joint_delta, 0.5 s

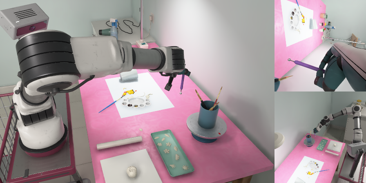R joints 77 48 85 116 15 25 -151, 837 -102 1073, 81 20 -54, -29 96 -7, 0, tips 19 36 106, 19 55 108, 7 45 63, -10 43 56. Camera 430 -850 1518, 23 81 -54, 96 -28 -1

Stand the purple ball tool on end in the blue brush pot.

R413655478386375454509500t501508496i502492495m500500500r500500500
